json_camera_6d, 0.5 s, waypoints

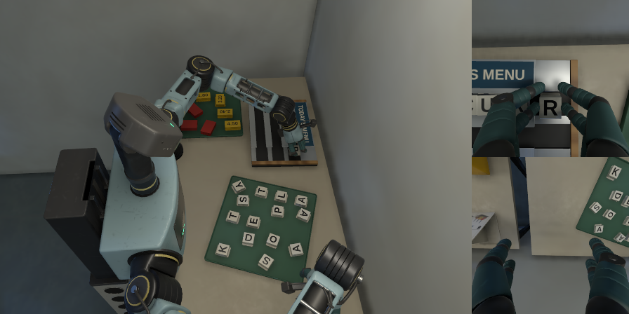R 181 323 834, 0 60 80, -8 -79 60, 112, tips 19 -66 131, 19 66 131, -19 66 131, -19 -66 131. L 240 -37 1417, 37 56 74, 2 80 -60, 18, tips 19 18 129, 19 -15 129, -19 -23 131, -19 24 131. Base. Camera 1162, 0 -60 -80
{"right": {"position": [0.181, 0.323, 0.834], "rotation": [-0.997, 0.062, -0.052, -0.081, -0.795, 0.602], "gripper": 0.112, "thumb": [0.019, -0.066, 0.131], "index": [0.019, 0.066, 0.131], "middle": [-0.019, 0.066, 0.131], "ring": [-0.019, -0.066, 0.131]}, "left": {"position": [0.240, -0.037, 1.417], "rotation": [0.928, -0.238, -0.286, 0.017, 0.796, -0.605], "gripper": 0.018, "thumb": [0.019, 0.018, 0.129], "index": [0.019, -0.015, 0.129], "middle": [-0.019, -0.023, 0.131], "ring": [-0.019, 0.024, 0.131]}, "base": [0.000, 0.000, 0.000]}

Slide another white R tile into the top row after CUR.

{"right": {"position": [0.181, 0.323, 0.834], "rotation": [-0.997, 0.062, -0.052, -0.081, -0.795, 0.601], "gripper": 0.112, "thumb": [0.019, -0.066, 0.131], "index": [0.019, 0.066, 0.131], "middle": [-0.019, 0.066, 0.131], "ring": [-0.019, -0.066, 0.131]}, "left": {"position": [0.240, -0.028, 1.428], "rotation": [0.928, -0.238, -0.287, 0.017, 0.796, -0.605], "gripper": 0.017, "thumb": [0.019, 0.018, 0.129], "index": [0.019, -0.016, 0.129], "middle": [-0.019, -0.015, 0.129], "ring": [-0.019, 0.015, 0.128]}, "base": [0.000, 0.000, 0.000]}
